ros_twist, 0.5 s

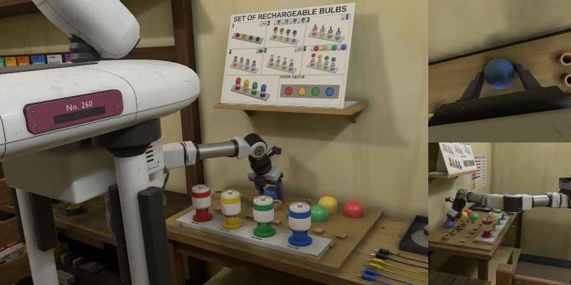R 943 70 835, 46 0 -89, 0 -100 0, 71. Base. Camera -325 -634 1378, 78 58 -23, 58 -81 -6

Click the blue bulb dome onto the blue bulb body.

twist: {linear: {x: 0.000, y: 0.000, z: -0.001}, angular: {x: 0.00, y: 0.00, z: 0.00}}
gripper: {position: 0.050}
cmd_vel: {linear: {x: 0.000, y: 0.000}, angular: {z: 0.000}}
